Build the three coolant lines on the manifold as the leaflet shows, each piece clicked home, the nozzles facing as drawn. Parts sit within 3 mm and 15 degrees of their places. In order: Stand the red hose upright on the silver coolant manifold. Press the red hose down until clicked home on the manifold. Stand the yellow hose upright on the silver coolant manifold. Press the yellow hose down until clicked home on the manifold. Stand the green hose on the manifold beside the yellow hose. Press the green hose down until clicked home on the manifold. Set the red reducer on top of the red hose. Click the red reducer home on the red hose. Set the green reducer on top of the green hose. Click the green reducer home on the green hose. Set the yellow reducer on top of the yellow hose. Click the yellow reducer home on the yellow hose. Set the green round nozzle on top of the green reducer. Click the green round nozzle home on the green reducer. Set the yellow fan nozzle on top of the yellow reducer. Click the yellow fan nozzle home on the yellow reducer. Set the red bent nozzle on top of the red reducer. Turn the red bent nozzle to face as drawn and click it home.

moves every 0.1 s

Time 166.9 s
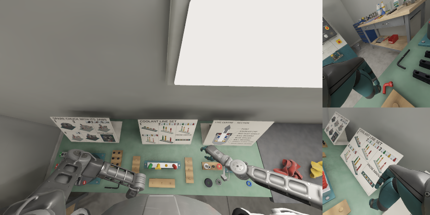C569 R570699242481598490453500588018t515524624i515570625m507543574r490540566e639580203 L447734187491599504539499592000t516460622i517447623m507455563r490457556e400635234 E500569

L522485511494477483500t499499500i500501500m500501510r500503509
L520486510496477483500t499501502i499498502m500501509r500502508
L520487510497476483500t500498500i500502500r500500502
L519488509499477483500t500501501i500499501r500500501
L520489509500477482500t501495498i501505498m500500499r500499500
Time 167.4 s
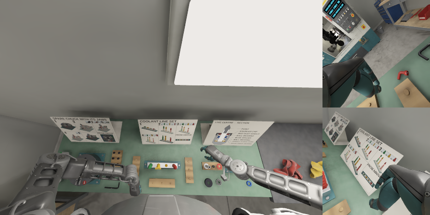C569 R570699242481598490453500588018t515524624i515570625m507543574r490540566e639580203 L458727192519598501500499600000t515461624i516445625m507457574r490460566e384625232 E500569

L514492505501484487500t500502501i500498501m500499500
L506497503501492494500t500495499i500505499m500500499r500500499
Lt501490496i502510496m500500497r500500497
Lt500501500i500499500m500500501r500500501
hold
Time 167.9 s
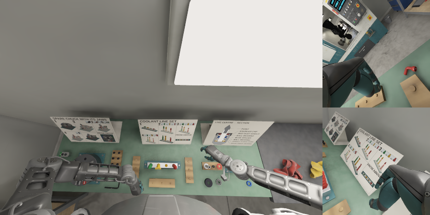C569 R570699242482598490453500588018t515524624i515570625m507543574r490540566e639580203 L461725193527596504488499599000t515460623i517447625m507457573r490459565e380622228 E500569

L498501498500503502500t499512501i498488501r500500502
L496503494499508507500t500510501
L493505490499514511500
L492506488500518515500
L491506488501519516500
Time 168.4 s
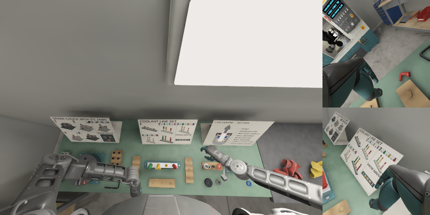C569 R570699242482598490453500588018t515524624i515570625m507543574r490540566e639580203 L457727189512599500508499600009t515470624i515436625m507456575r490459566e385626231 E500569

L492506488502520517500
L492506488503520517500
L492506487504521517500
L492506487506520516500
L492507487507520516500
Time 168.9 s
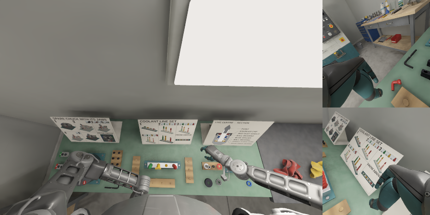C569 R570699242482598490453500588018t515524624i515570625m507543574r490540566e639580203 L452730183485598508542499591009t515470624i515436625m507456575r490459566e403637232 E500569

L492507487508520515500
L492508486508521515500
L491509486509521514500
L491510486510520513500e535515473
L491511487510517511500e527512468
